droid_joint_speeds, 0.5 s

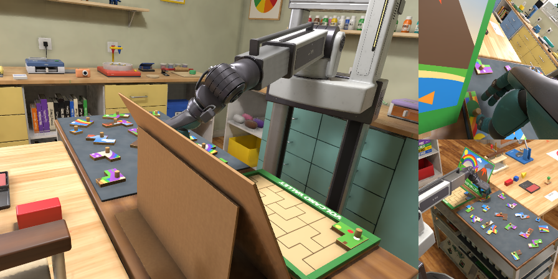R joints -3 80 146 -36 -68 77, 730 -57 58, 1 0 -100, 45 -89 0, 24, tips 15 28 122, 24 67 123, 6 67 122, -8 32 78, -18 32 70. Torso joints 645. Base. Camera 1194 398 360, -76 -56 -34, -62 78 9

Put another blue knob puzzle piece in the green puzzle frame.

[0.00, -0.02, 0.002, 0.00, 0.01, 0.02, 0.74, 0.000, 0.000, 0.000, 0.000, 0.000, 0.000, 0.000, 0.000, 0.000, 0.000, 0.000, 0.000, 0.000, 0.000, 0.000, 0.000, 0.000, 0.000, 0.000]
